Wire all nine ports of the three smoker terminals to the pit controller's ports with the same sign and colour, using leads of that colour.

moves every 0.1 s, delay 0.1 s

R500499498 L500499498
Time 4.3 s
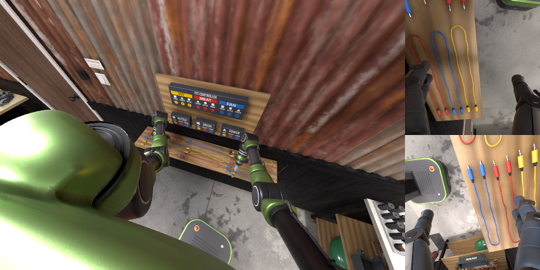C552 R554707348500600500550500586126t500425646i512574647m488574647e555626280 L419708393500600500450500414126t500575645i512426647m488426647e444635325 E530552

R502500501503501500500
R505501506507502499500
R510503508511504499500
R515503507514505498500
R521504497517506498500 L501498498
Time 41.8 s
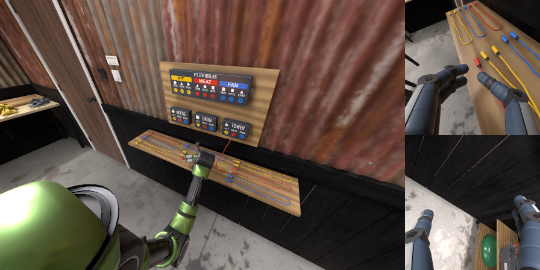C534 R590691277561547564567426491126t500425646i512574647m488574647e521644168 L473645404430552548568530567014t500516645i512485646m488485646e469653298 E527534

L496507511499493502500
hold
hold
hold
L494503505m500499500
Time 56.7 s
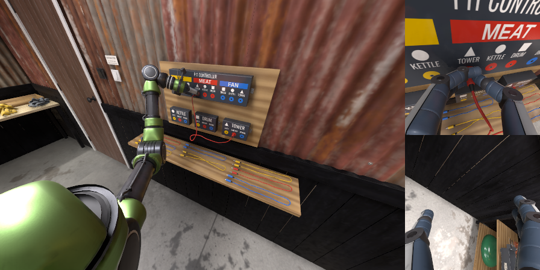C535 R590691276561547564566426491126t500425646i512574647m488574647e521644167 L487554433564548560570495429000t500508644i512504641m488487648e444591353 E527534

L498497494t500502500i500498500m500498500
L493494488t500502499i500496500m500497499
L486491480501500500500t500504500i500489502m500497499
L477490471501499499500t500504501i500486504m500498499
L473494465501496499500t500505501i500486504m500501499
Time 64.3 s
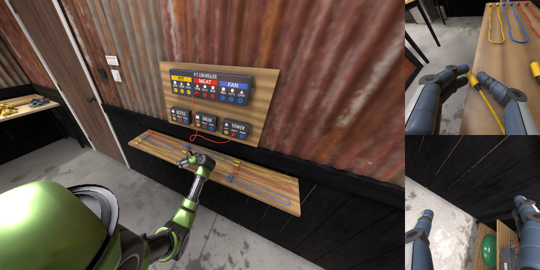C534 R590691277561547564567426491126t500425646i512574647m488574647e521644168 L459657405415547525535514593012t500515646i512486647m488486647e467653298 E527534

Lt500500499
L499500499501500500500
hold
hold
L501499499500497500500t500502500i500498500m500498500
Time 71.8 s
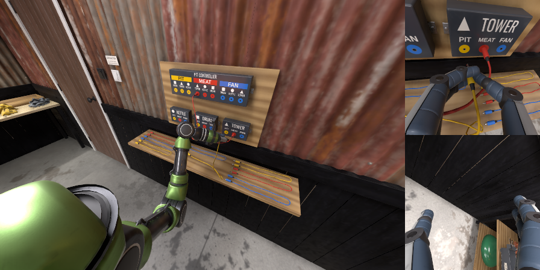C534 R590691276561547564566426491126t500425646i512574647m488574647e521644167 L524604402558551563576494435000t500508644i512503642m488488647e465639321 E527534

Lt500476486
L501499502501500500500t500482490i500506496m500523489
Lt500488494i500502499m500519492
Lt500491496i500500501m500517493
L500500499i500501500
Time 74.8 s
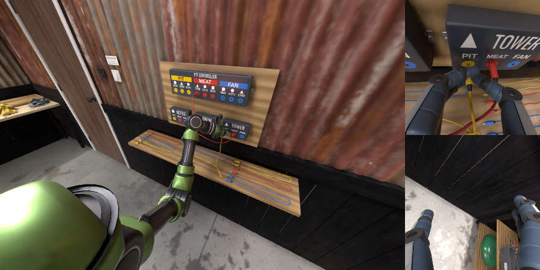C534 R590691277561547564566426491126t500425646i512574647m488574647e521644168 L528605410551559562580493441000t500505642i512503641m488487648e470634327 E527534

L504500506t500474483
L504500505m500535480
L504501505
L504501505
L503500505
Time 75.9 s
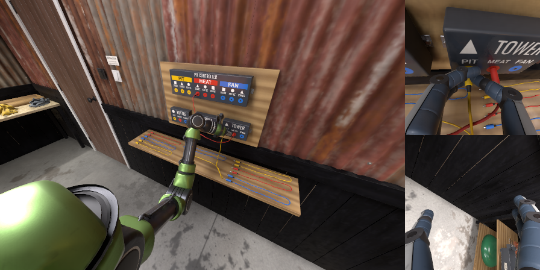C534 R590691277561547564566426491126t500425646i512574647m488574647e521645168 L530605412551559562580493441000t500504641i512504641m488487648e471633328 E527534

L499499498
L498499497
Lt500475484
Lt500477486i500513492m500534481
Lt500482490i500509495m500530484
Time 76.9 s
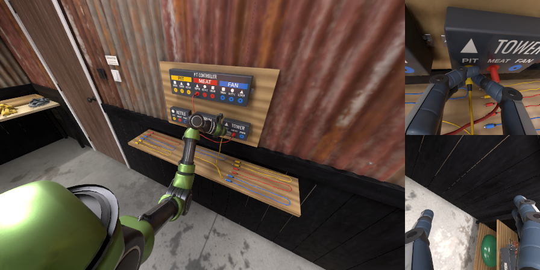C534 R590691276561547564566426491126t500425646i512574647m488574647e520644167 L529605411551559562580493441000t500506643i512503642m488487648e470633327 E527534

L498499497t500501500i500499500m500498500
L497498495t500502499i500497499m500497499
L492494489t500503499i500496500m500497499
L487488481t500505501i500488503m500498499
L481483470501499500500t500506503i500486505m500501499
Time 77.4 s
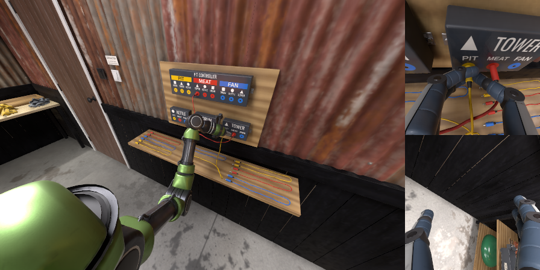C534 R590691276561547564567426491126t500425646i512574647m488574647e520644167 L528604409551560562580493441000t500508642i512501641m488483648e470634327 E527534

L477481461501498499500t500505503i500488504m500502499
L475486451501494498500t500504501i500493502
L472494447501489498500i500496501
L466510458501484500500t500502500
L459525474501480502500i500498501
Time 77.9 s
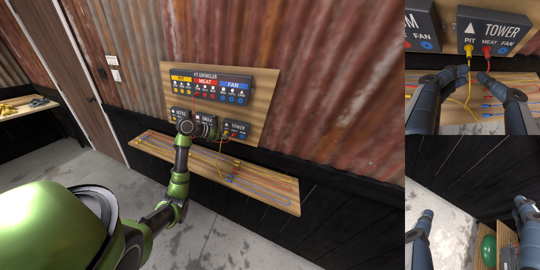C534 R590691276561547564566426491126t500425646i512574647m488574647e521644167 L517599391546558567585492448014t500516645i512486646m488484647e465643317 E527534

L454537492501477505500
L452543503501477506500
L451544508500477507500
L451545510500477507500
L451545510500476508500
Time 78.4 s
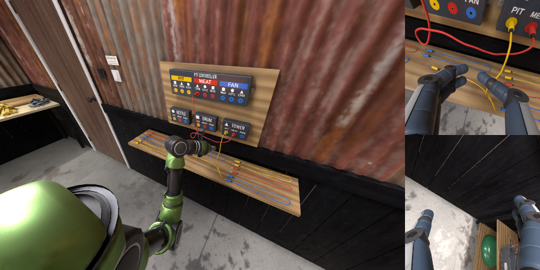C534 R590691277561547564567426491126t500425646i512574647m488574647e521644168 L497615390518559579598499478015t500516645i512485647m488484647e459653300 E527534

L451545510501476508500
L451544510501477508500
L452544510501477508500
L455542512500477507500
L461539514500476507500
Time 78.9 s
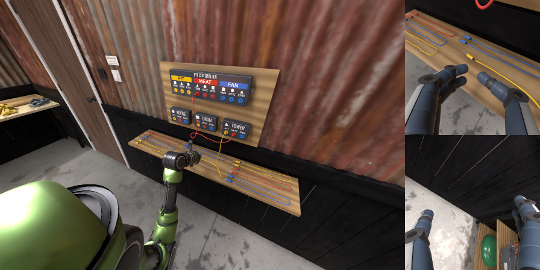C534 R590691277561547564567426491126t500425646i512574647m488574647e521645168 L475634395484559579599510513015t500516645i512485647m488484647e456659285 E527534

L473532519499476507500
L486526523499477508500
L501516529499477507500
L512510533498477507500
L520504536498477507500
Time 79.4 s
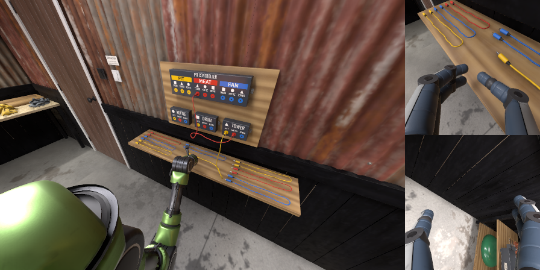C534 R590691277561547564566426491126t500425646i512574647m488574647e521644168 L466647404452557567587521545015t500516645i512485647m488484647e460657290 E527534

L523502537498477507500
L523501536498478507500
L522500533498480506500
L518499526499484505500
L513499519499488503500
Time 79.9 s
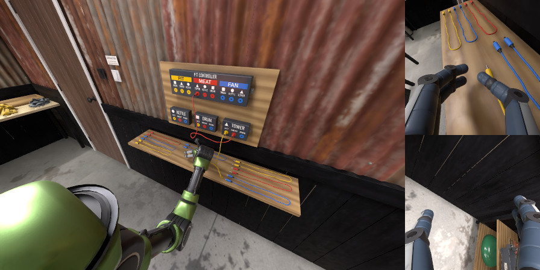C534 R590691277561547564567426491126t500425646i512574647m488574647e520644167 L474648419427552545565531569015t500516645i512485647m488484647e473646310 E527534

L507499511500493502500
hold
hold
L500499499
hold
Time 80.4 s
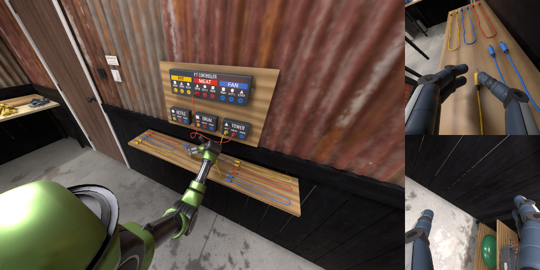C534 R590691276561547564566426491126t500425646i512574647m488574647e520644167 L477648423423551538558533575015t500516645i512485647m488484647e476642315 E527534

L501500498500501500500
L507500494500504500500
L513500488500508500500
L517500485500510499500
L516500485500510499500
L511500490
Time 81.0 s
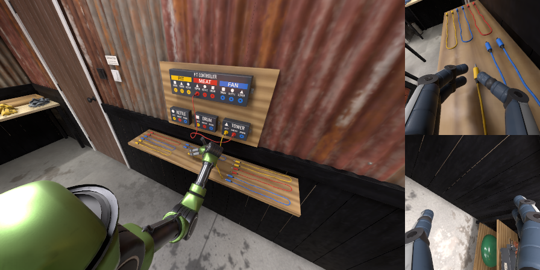C534 R590691276561547564567426491126t500425646i512574647m488574647e520644167 L481649420426551545564532569015t500516645i512485647m488484647e475645310 E527534

L505500495500503500500
hold
hold
hold
L494502504t500501500m500501499
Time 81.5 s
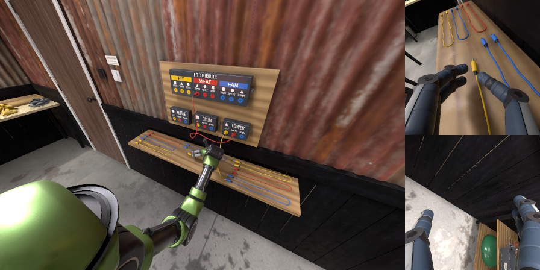C534 R590691277561547564567426491126t500425646i512574647m488574647e520644167 L484649418428551548567532566015t500516645i512485647m488484647e475646308 E527534

L488506509t500496499i500504499m500505498
L482510515500499500500t500499501i500501500m500502500
L480512517t500494498i500506498m500506498
L483513514t500501500i500500501m500499500
L488513509t500501501i500499501m500499501
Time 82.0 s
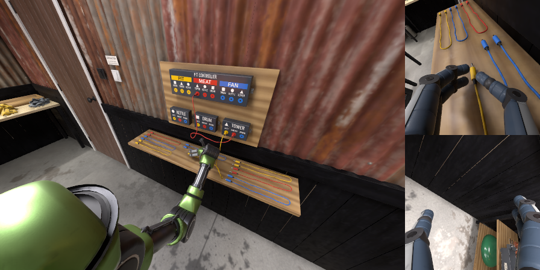C534 R590691276561547564567426491126t500425646i512574647m488574647e520644167 L478652423428551547567533567008t500513644i512488646m488488646e473646310 E527534

L494510504t500502501
L497506500i500499500m500499501
L495502492501497500500
L492500483501494501500
L487500472501490501500
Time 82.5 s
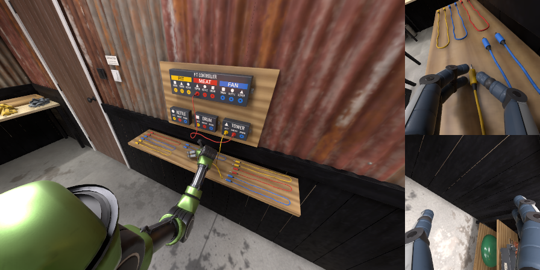C534 R590691276561547564567426491126t500425646i512574647m488574647e520644167 L474656423427551545565532569012t500515645i512486647m488486647e472646309 E527534

L484500463501487501500
L484500457501485501500
L487500454502484501500t500501501
L490501460503486501500
L493501469505489500500
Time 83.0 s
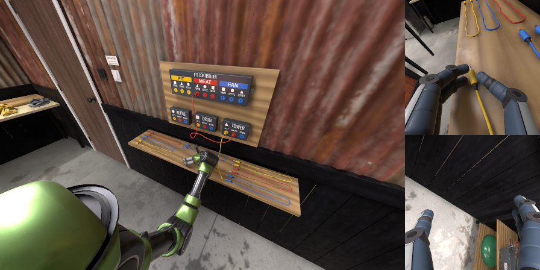C534 R590691277561547564566426491126t500425646i512574647m488574647e520644168 L468656406418549531549531581012t500515646i512486647m488486647e470651301 E527534

L496501480507493499500
L497502489510497498500
L498502494511499498500
L498502496511500497500
L498502497509500498500
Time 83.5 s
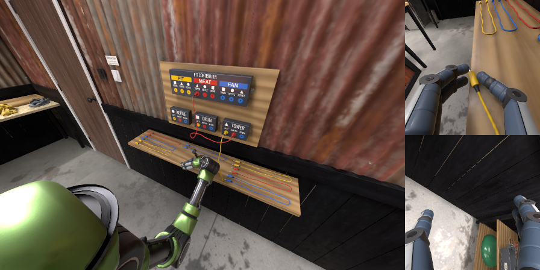C534 R590691277561547564567426491126t500425646i512574647m488574647e520644168 L467656401418547533545518588013t500516646i512486647m488486647e468654294 E527534

L499501497508501498500
L499501498t500499499
hold
hold
hold
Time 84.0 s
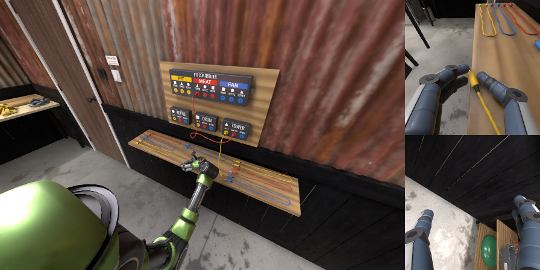C534 R590691277561547564567426491126t500425646i512574647m488574647e521645168 L467657400419546537546511588012t500515645i512486647m488486647e467656291 E527534

L503500499499499500500t500501500i500498500m500498500
L506499497498498501500
L506499497498498501500t500502500m500499500
hold
hold
hold
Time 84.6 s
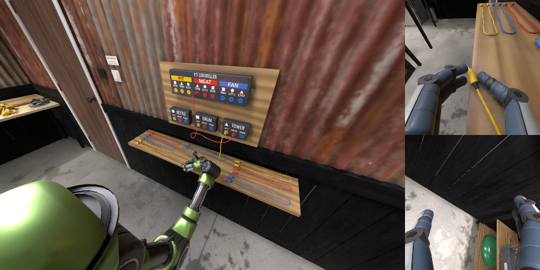C534 R590691277561547564567426491126t500425646i512574647m488574647e521644168 L468657399418545534544513589015t500516645i512485647m488485647e468655292 E527534

Lt500497501i500505500m500505500
hold
Lt500496500i500505500m500506500
Lt500494500i500506500m500506500
Lt500499500i500506500m500501500
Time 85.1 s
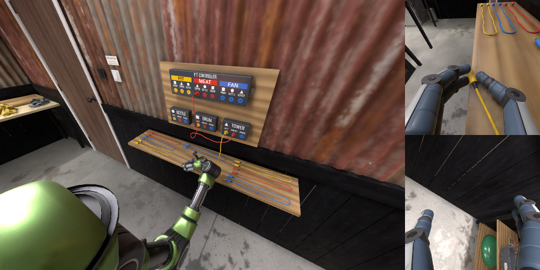C534 R590691277561547564567426491126t500425646i512574647m488574647e520644168 L469657399418546534544513589007t500513646i512490647m488489648e468655292 E527534

Li500506500
Lt500493497i500504498m500508497
Lt500481490i500511493m500517492
Lt500473484i500517489m500524488
Lt500479488i500512493m500523489
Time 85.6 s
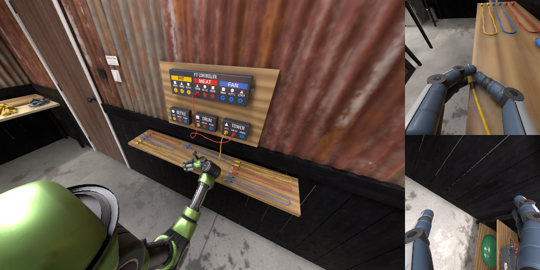C534 R590691277561547564567426491126t500425646i512574647m488574647e521644168 L469657399418546534544513589000t500507643i512501642m488488648e468655292 E527534

Lt500488495i500504498m500521491
Lt500493498i500501500m500519492
Li500501500
hold
hold
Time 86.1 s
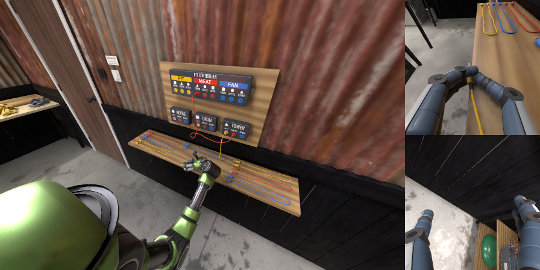C534 R590691277561547564567426491126t500425646i512574647m488574647e521644168 L469657399418546534544513589000t500509644i512500643m488488648e468655292 E527534

hold
L499487499
L498474498500501499500
L495457498500506498500
L491448499500511497500
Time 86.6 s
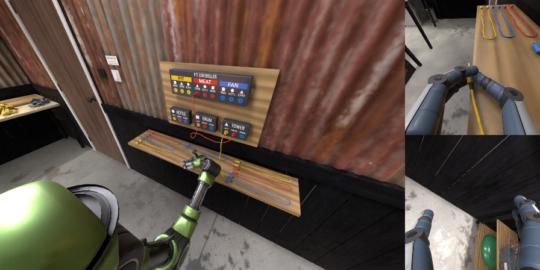C534 R590691277561547564567426491126t500425646i512574647m488574647e520644167 L468650399419546535546513588000t500509644i512500643m488488648e468655293 E527534

L487444500501517496500
L485445501501520496500
L484447501502522496500
L484447502502522496500
L484448502502522495500
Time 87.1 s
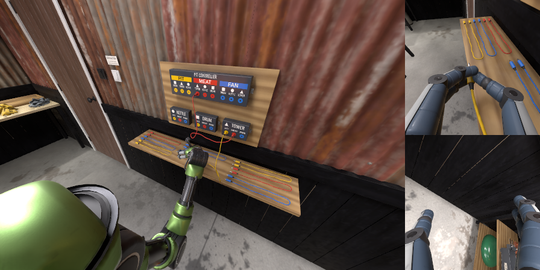C534 R590691277561547564566426491126t500425646i512574647m488574647e521644168 L463627400435550557569508571000t500509644i512500643m488488648e464655295 E527534

L484448502501522495500
L484448502501522495500
L484448502501523495500
L484448503501523495500t500492497m500519491
L484448503501523495500
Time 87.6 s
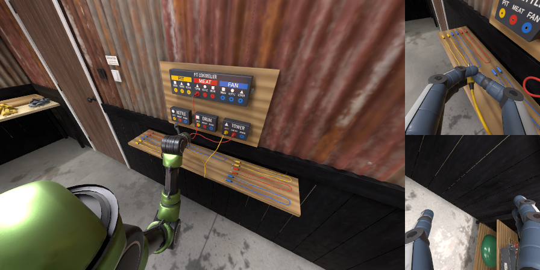C534 R590691277561547564567426491126t500425646i512574647m488574647e521644168 L457605402462553575589501545000t500509644i512500643m488488648e457649309 E527534

L484448503502523495500
L483449502502523495500
L483449502501523496500
L484448502501523496500
L484448503501523495500
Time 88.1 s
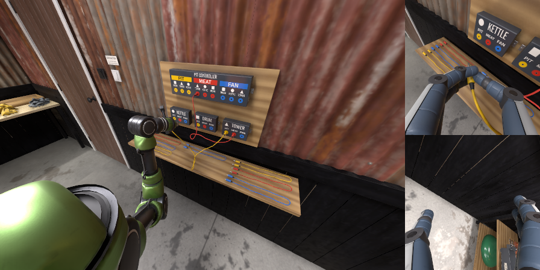C534 R590691277561547564566426491126t500425646i512574647m488574647e521644168 L451585404489553584599495516000t500509644i512500643m488489648e445639323 E527534

L485449503501522495500
L487452506501522495500m500519491
L491455509501522495500
L497461516501522495500
L503468522501521495500
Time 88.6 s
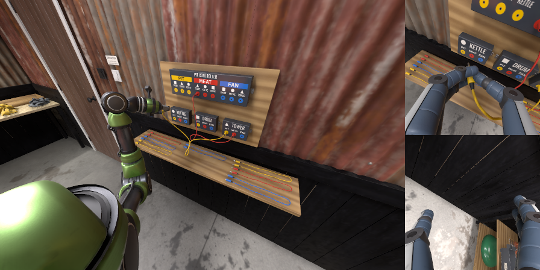C534 R590691277561547564566426491126t500425646i512574647m488574647e521644168 L446564408524552582597487480000t500509644i512500643m488489648e426617338 E527534

L510476530502520495500
L515482536502519496500
L519487542502519496500
L522490544501519496500
L523492545501518496500t500492497m500520490
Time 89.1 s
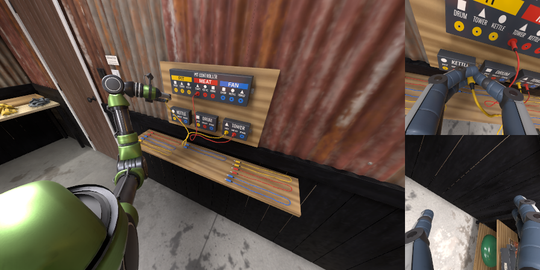C534 R590691276561547564566426491126t500425646i512574647m488574647e521644167 L453556424550548572586481452000t500509644i512500643m488489648e425603345 E527534

L522493543501517496500t500489496i500504498m500522489
L519494536501514497500t500486494i500506497m500524487
L514495528501511497500t500483492i500508496m500526486
L509496516t500480490i500509495m500528484
Lt500486493i500505497m500524487
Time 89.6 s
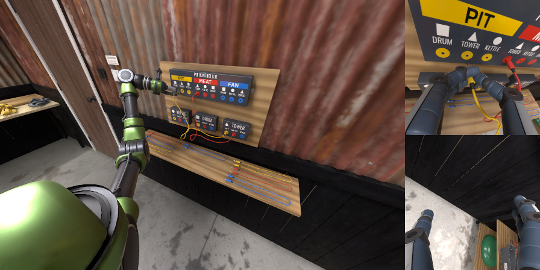C535 R590691276561547564566426491126t500425646i512574647m488574647e521644167 L460554439566545560573478436000t500509644i512503642m488489647e428586352 E527534

Lt500492497i500500499m500520490
Lt500493497i500499500
hold
Lm500519490
hold
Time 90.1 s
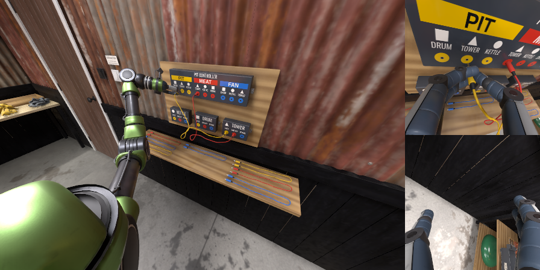C534 R590691276561547564566426491126t500425646i512574647m488574647e521644167 L460554440566544560573478436000t500510645i512501642m488489647e428586352 E527534

hold
L501498497
hold
hold
L501499498
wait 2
L501499500501502500500
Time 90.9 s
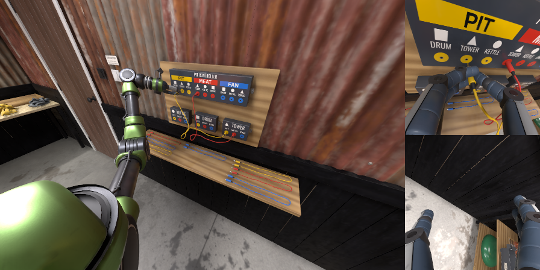C534 R590691276561547564566426491126t500425646i512574647m488574647e521644167 L461554439566544560573478436000t500510645i512501642m488490647e428586352 E527534

L501499502502503499500
L501499503503503499500
L501499503503503499500
L501498503503502499500
L502498502
